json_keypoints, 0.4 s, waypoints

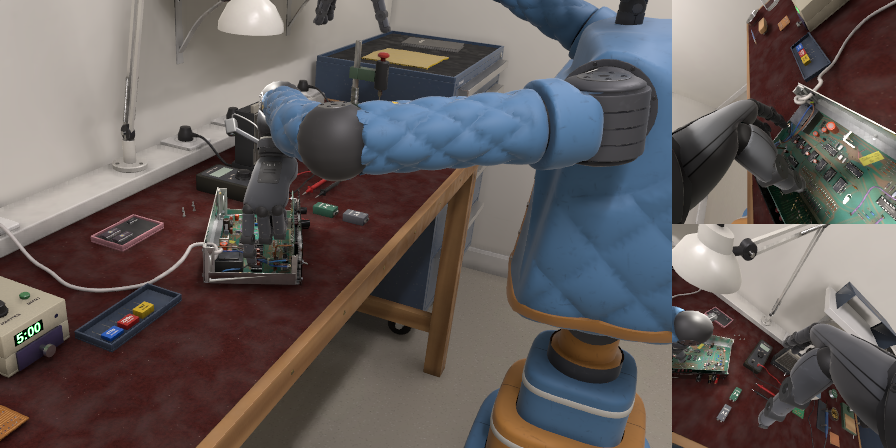R 498 19 375, 0 0 -100, 100 0 0, 96, tips 17 -13 122, 29 106 124, 6 107 125, -18 107 121. L 514 271 55, -5 -16 -99, 25 -96 14, 54, tips 17 1 124, 28 -94 125, 6 -44 75, -13 -40 67. Camera 31 1116 546, 36 -83 -42, -90 -42 7
{"right": {"points": [498.0, 19.3, 495.4, 439.8, 19.1, 375.5, 555.8, 19.1, 375.3], "thumb": [16.8, -12.7, 121.9], "index": [29.1, 105.9, 123.5], "middle": [5.6, 107.0, 124.6], "ring": [-18.0, 106.8, 121.1]}, "left": {"points": [519.5, 289.7, 173.6, 522.9, 235.4, 60.4, 504.2, 306.0, 50.0], "thumb": [16.5, 1.3, 123.9], "index": [27.9, -93.8, 125.0], "middle": [5.6, -43.9, 75.0], "ring": [-13.1, -40.2, 66.7]}}

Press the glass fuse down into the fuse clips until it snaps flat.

{"right": {"points": [497.9, 19.4, 495.3, 439.8, 19.2, 375.3, 555.8, 19.2, 375.2]}, "left": {"points": [519.3, 291.4, 159.0, 523.3, 236.1, 46.4, 504.7, 306.5, 35.2], "thumb": [16.6, 0.4, 123.9], "index": [27.7, -94.1, 124.9], "middle": [5.6, -44.0, 74.3], "ring": [-13.3, -39.9, 67.1]}}
